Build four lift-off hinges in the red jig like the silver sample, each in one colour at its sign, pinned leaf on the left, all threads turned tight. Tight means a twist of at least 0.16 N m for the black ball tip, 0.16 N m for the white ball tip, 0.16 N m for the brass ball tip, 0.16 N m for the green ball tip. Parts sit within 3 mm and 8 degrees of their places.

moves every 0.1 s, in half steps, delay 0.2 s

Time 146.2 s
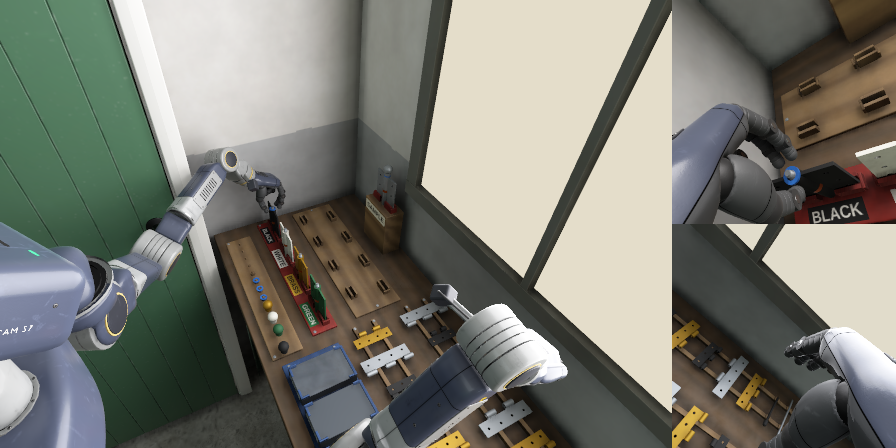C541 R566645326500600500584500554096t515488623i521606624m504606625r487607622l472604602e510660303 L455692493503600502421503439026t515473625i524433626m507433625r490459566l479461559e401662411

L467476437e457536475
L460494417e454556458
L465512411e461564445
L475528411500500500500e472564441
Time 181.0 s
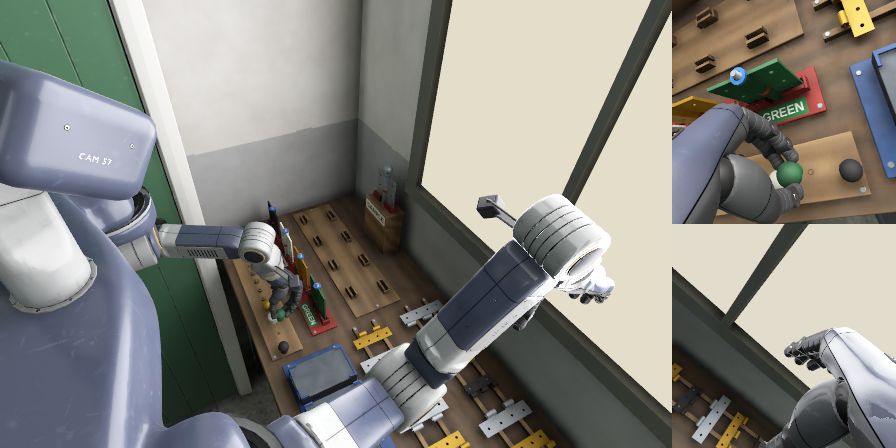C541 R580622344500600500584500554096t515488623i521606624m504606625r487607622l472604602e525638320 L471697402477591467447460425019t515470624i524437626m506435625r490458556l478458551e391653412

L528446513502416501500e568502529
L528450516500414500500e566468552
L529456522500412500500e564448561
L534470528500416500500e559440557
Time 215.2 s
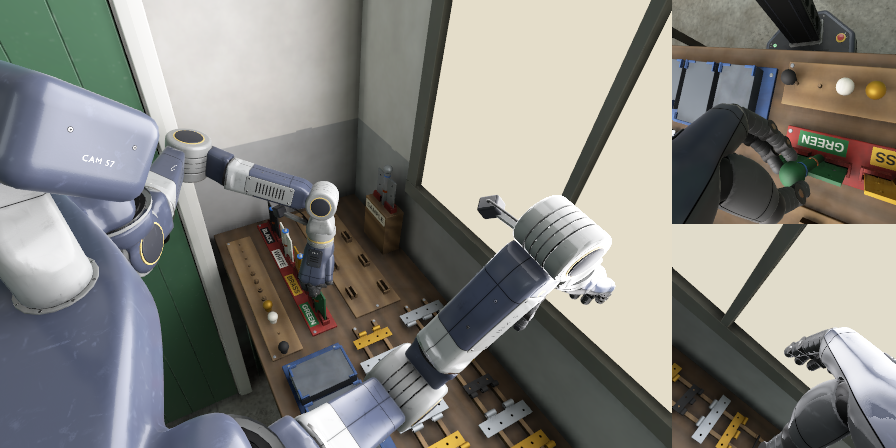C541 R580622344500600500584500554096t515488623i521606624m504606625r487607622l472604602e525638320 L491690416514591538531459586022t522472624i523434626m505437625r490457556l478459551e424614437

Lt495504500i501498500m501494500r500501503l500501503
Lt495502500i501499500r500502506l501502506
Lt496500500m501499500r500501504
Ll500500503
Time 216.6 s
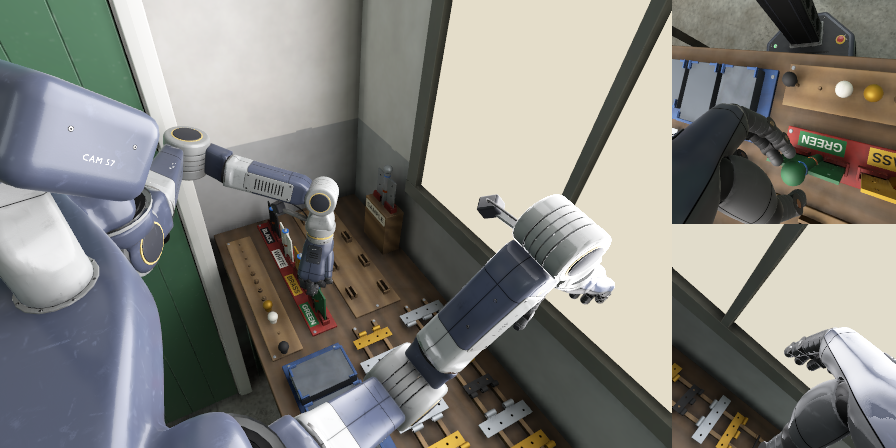C541 R581623344500600500584500554096t515488623i521606624m504606625r487607622l472604602e525638320 L490686417511591539525459588034t515477624i523429626m506429625r490460566l478461559e422612437

L455490506500416500500e438490498
L450500507500408500500e429498494
L451504508500408500500e429498491
L457512507500408500500e434504488
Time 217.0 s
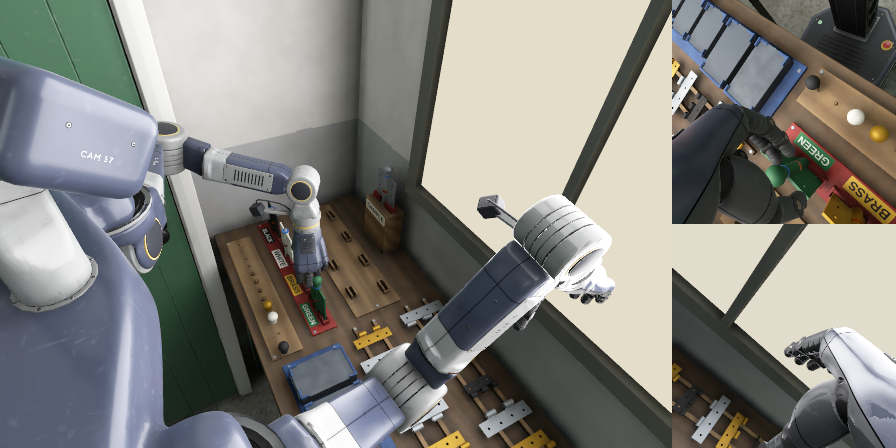C541 R580622344500600500584500554096t515488623i521606624m504606625r487607622l472604602e525638320 L480682418488591539472459587035t515478624i523428626m506428625r490460566l478461559e409609436

L461520505500406500500e441508485
L468532503500406500500e451512485
L470542503500406500500e461516485
L473544502500406500500
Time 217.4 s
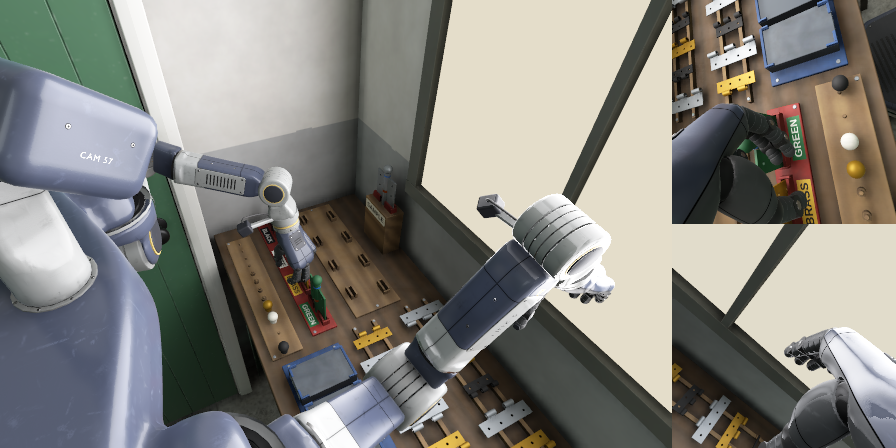C541 R580622344500600500584500554096t515488623i521606624m504606625r487607622l472604602e525638320 L470688419464591518419459542035t515478624i523428626m506428625r490460566l478461559e395611433

L472546501500408500500
L472546501500408500500
L470546503500408500500
L470544503500410500500
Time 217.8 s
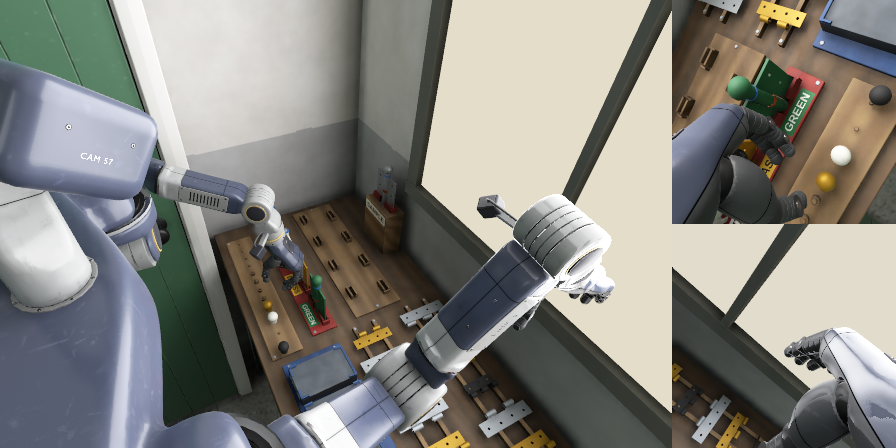C541 R580622344500600500584500554096t515488623i521606624m504606625r487607622l472604602e525638320 L464697419460591494410459488035t515478624i523428626m506428625r490460566l478461559e387617428

L472540501502416501500e472548471
L478530499502438501500e481536478
L487518498503462500500e491524486
L494508498500482500500
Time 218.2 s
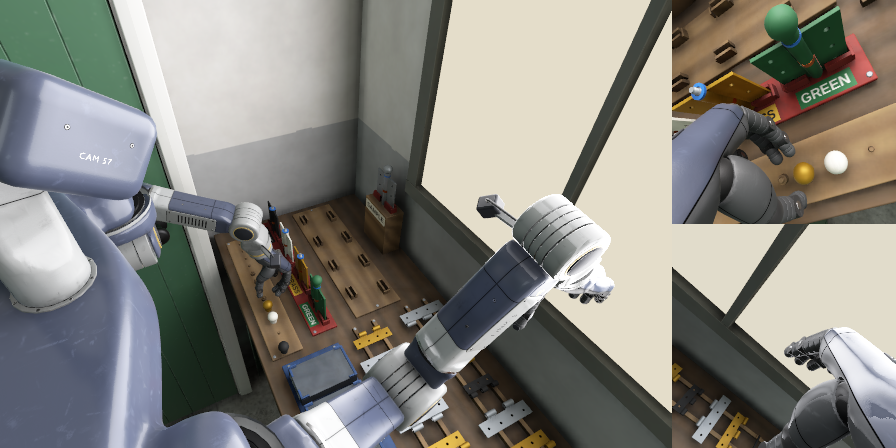C541 R580622344500600500584500554096t515488623i521606624m504606625r487607622l472604602e525638320 L459707419471591472434459437035t515478624i523428626m506428625r490460566l478461559e380627422

L498500499500494500500
hold
L500498497
L500500497
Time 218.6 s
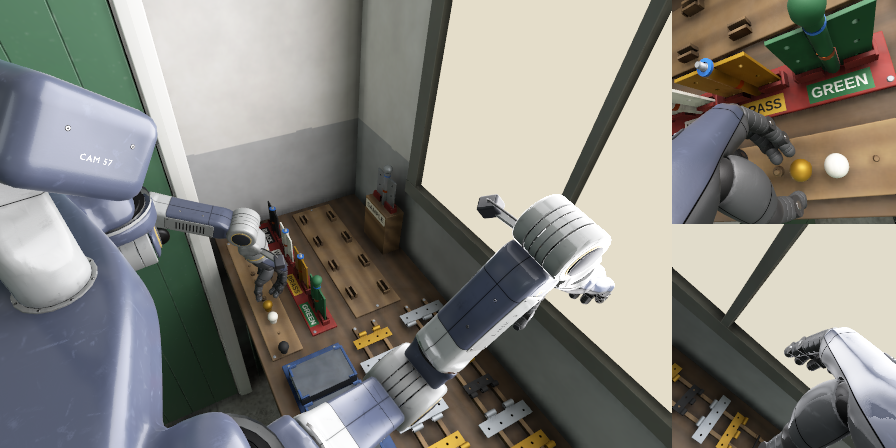C541 R580622344500600500584500554096t515488623i521606624m504606625r487607622l472604602e525638320 L458707419472591470437459434035t515478624i523428626m506428625r490460566l478461559e379629421

L498508496
L497518498
L497528498
L500534497
L500530497
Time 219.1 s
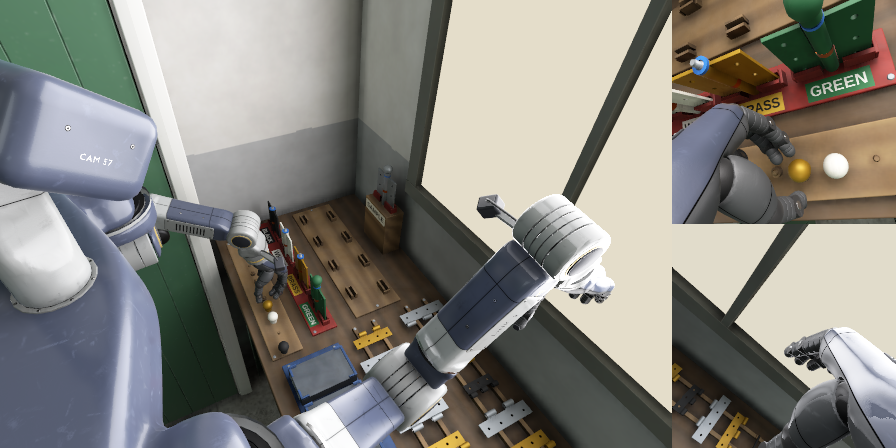C541 R580622344500600500584500554096t515488623i521606624m504606625r487607622l472604602e525638320 L458710419472591470437459434035t515478624i523428626m506428625r490460566l478461559e380631420

L500522497
L500510497
hold
hold
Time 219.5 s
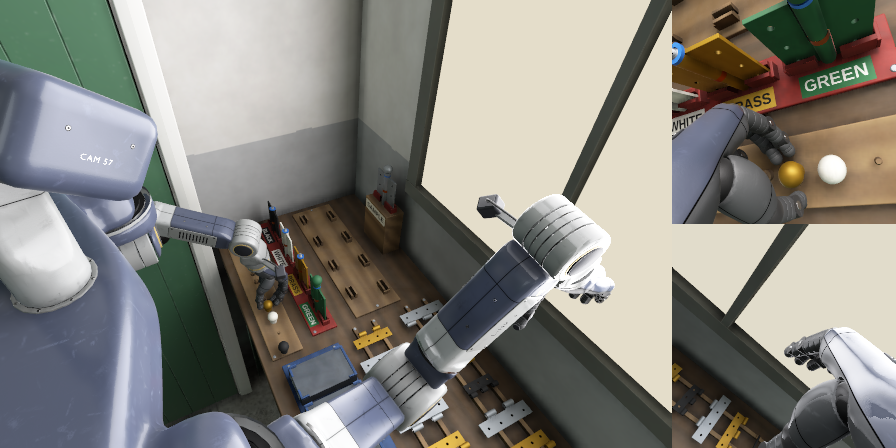C541 R580622344500600500584500554096t515488623i521606624m504606625r487607622l472604602e525638320 L458716419472591470437459434035t515478624i523428626m506428625r490460566l478461559e380633419

Lt500495500i500506500m500505500
hold
Li500506500m500505500
Lt500497500i500506500m500505500
Lt500497500i500506500m500505500
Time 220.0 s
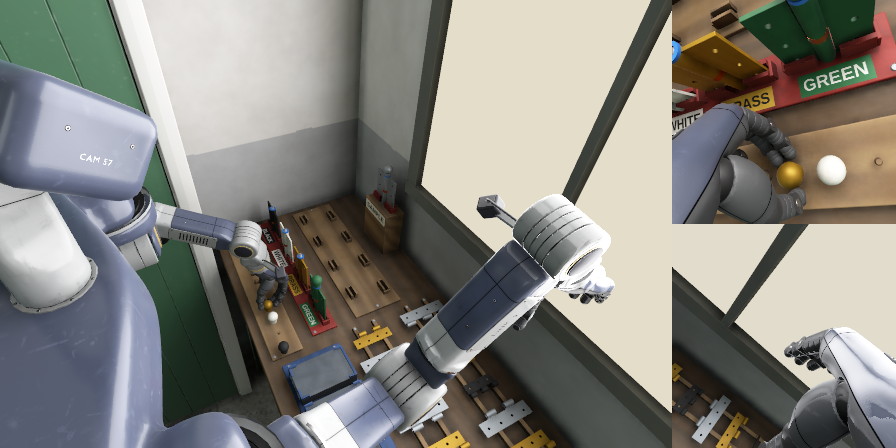C541 R580622344500600500584500554096t515488623i521606624m504606625r487607622l472604602e525638320 L458716419472591470437459434025t515473624i523434626m506433625r490460566l478461559e380633419

Lt500496500i500502499m500505500
Lt499500500i500503499m501500500
Lt500494499i500505499m500502499r500500499
Lt501489497i499507498m500504498r500500497l500500497
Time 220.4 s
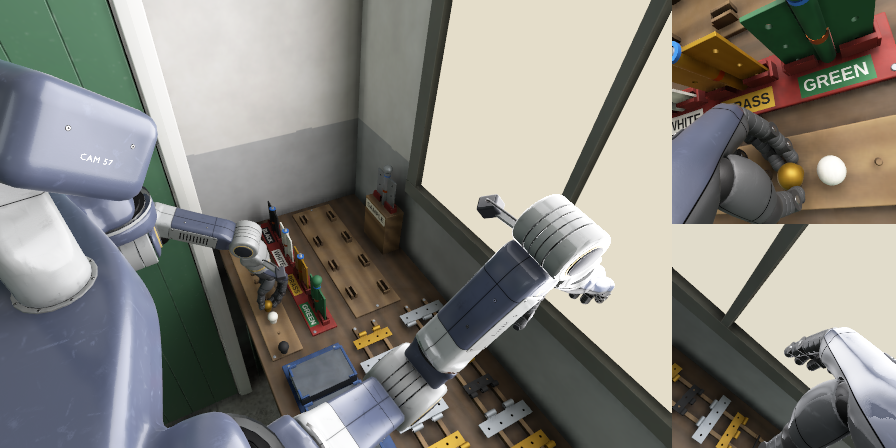C541 R580622344500600500584500554096t515488623i521606624m504606625r487607622l472604602e525638320 L458716419472591470437459434022t515473625i524437625m506437626r490460566l478461559e380633419

Lt502486496i499507498m499505497l501500497
Lt502486496i499508498m500506498r500500497
Lm500506498r500500497l501499498
Lr500500497l501500498
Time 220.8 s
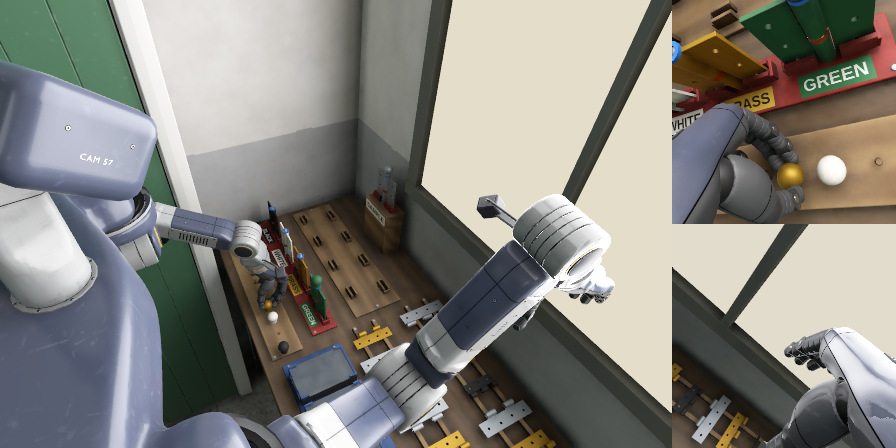C541 R580622344500600500584500554096t515488623i521606624m504606625r487607622l472604602e525638320 L458716419472591470437459434019t515472624i524438626m506437625r490460563l479461557e380633419

Lm500507498r500500497l500500498
Lr500500497l500500498
Lt502486496l500500498
Lr500499498l500499498
